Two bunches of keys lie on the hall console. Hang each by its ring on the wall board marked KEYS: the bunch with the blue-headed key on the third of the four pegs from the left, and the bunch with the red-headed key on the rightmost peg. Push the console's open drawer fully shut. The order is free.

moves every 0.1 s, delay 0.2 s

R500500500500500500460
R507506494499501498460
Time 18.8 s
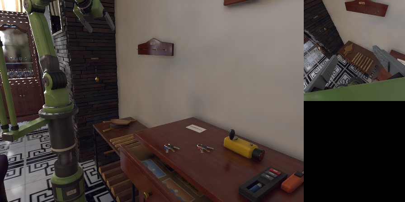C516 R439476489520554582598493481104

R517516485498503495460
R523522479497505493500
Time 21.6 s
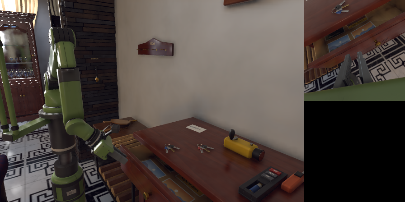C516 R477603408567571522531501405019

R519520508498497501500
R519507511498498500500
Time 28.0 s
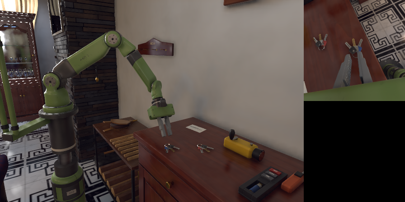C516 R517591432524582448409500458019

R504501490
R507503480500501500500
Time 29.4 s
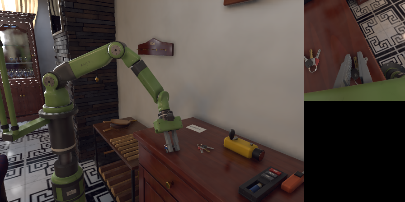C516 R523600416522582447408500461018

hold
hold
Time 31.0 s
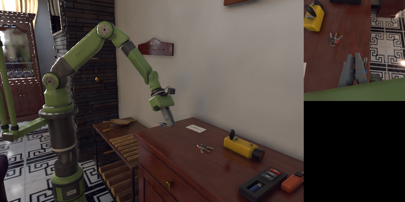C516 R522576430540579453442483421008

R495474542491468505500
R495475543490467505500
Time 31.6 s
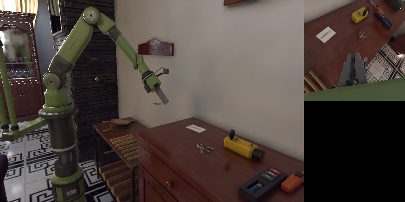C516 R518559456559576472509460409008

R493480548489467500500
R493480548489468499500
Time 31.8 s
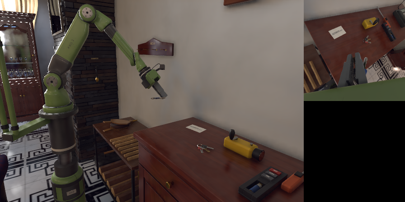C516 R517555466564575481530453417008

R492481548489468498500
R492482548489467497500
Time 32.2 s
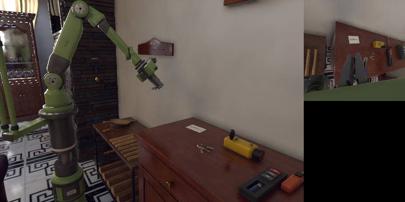C516 R514547486570572500561441448008

R491483549489468494500
R491483548489468494500
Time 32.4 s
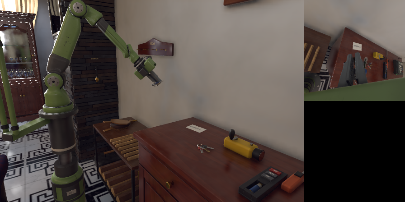C516 R512543496571570511569435469008

R490483549489468493500
R489483549489469491500
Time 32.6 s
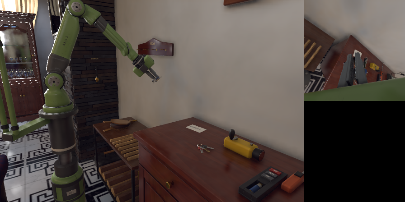C516 R510540506570568522571430491008

R490483549490469490500
R489484549490469489500
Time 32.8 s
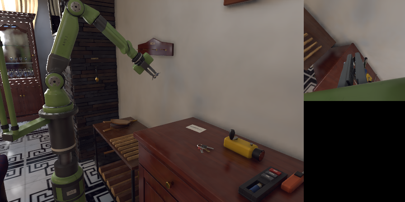C516 R508537514568567529568427508008

R489485549490469488500
R488485550490469488500
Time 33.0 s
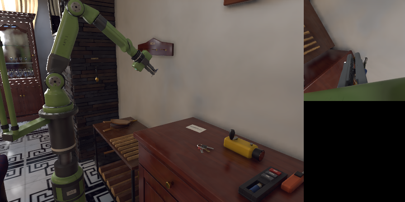C516 R505533527564565541556424533008

R488485549491469487500
R488485548491470486500
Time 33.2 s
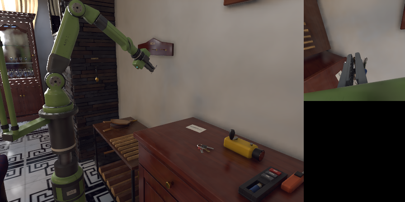C516 R502530537559563551540423550008

R488485549492470485500
R487486549492471485500
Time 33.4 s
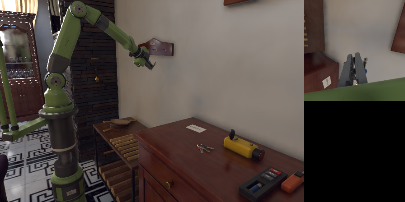C516 R500527547553561559520424561008

R488487545493473485500
R489488541495475486500
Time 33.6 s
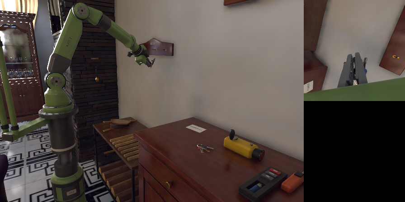C516 R497524558546560566498427568008

R490489536496478487500
R491491532497481488500
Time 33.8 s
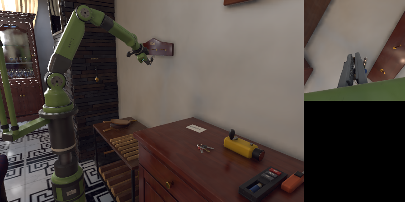C516 R494521567539558571477432569008

R492492531497482488500
R493492528498484489500
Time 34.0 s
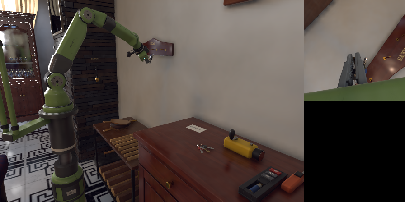C516 R493520573534557574464435567008

R495495518498490493500
hold
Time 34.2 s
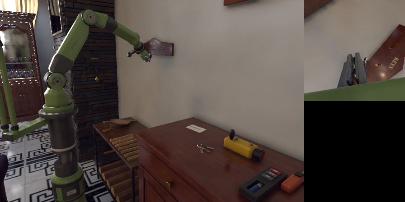C516 R490518581528556578447442561008

R500499500500499500500
hold
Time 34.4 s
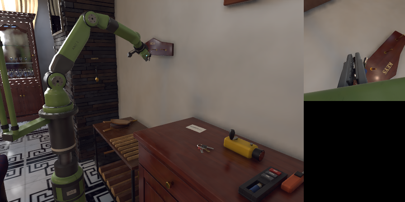C516 R490517584526556579441445559008

hold
R498497509500501500500
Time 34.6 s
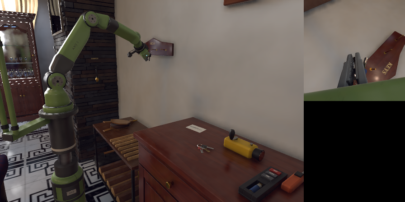C516 R489517584525556579441445558008

R496493519500503500500
R494491527500503500500
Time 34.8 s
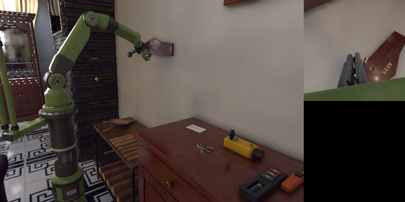C516 R490517584525556579441445558008

R496491530500503499500
R498492529500503499500
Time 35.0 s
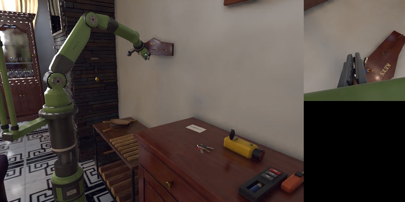C516 R488515589527556578442445560008

R501493525500503500500
R504495520501502500500
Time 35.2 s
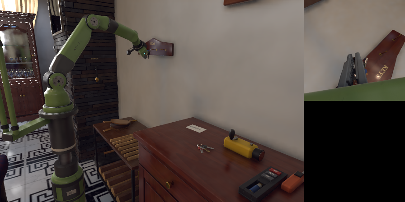C516 R487513595529556578443445561008

R507498516
R510500512
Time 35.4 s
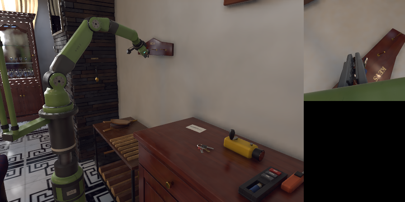C516 R488512600530556577444445562008

R512501509
R513501508
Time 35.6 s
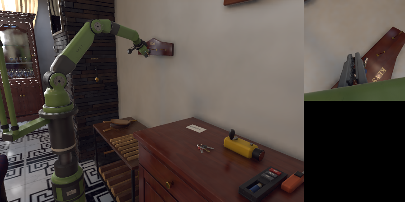C516 R489512603531556577444445562008

R513501508
R511502507
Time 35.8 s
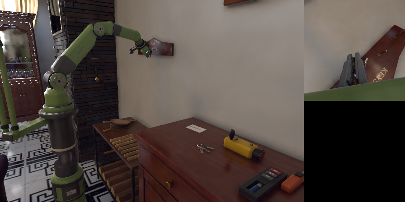C516 R491512605531556577444445562008

R509502506
R506503504
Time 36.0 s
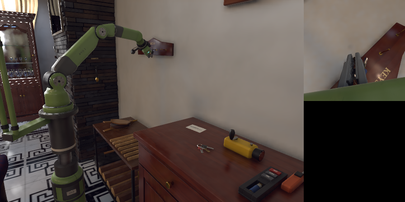C516 R495512607531556577444445562008

R503504502
R501503501
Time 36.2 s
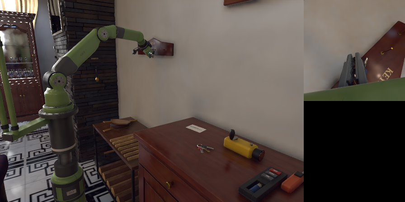C516 R496513608531556577444445562008

hold
hold
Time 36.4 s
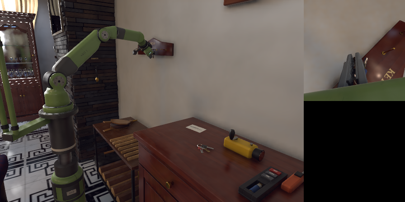C516 R497514608531556577444445562008

hold
R500500500500500500511
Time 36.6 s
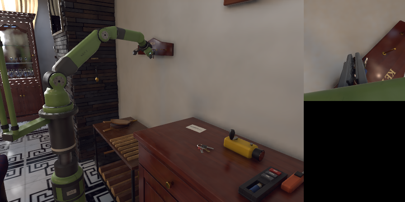C516 R497514608531556577444445562008

hold
hold
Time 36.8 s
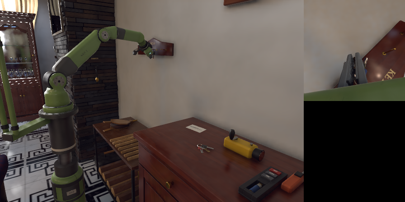C516 R497514608531556577444445562008

hold
hold
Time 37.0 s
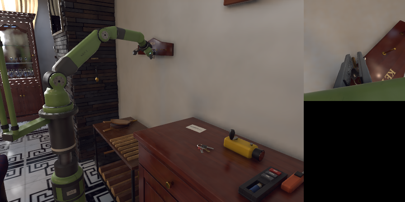C516 R497514608531556577444445562019

hold
R493501491497499499500
